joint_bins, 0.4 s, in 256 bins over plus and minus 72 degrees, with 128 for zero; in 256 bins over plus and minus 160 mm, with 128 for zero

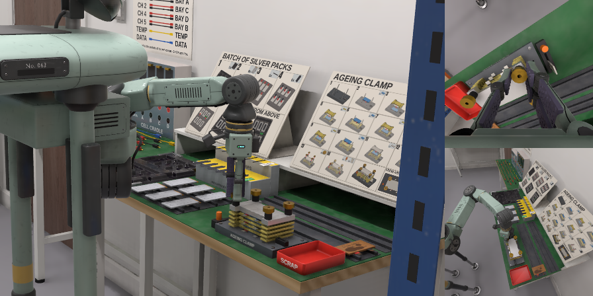R joints -62 102 69 128 67 98 143, 572 -28 910, 0 0 -100, 54 84 0, 24. Torso joints 584. Base. Camera -547 -1298 1424, 63 74 -23, 77 -64 4

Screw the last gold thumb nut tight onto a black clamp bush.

130 123 126 128 130 133 162 35 128 128 128 128
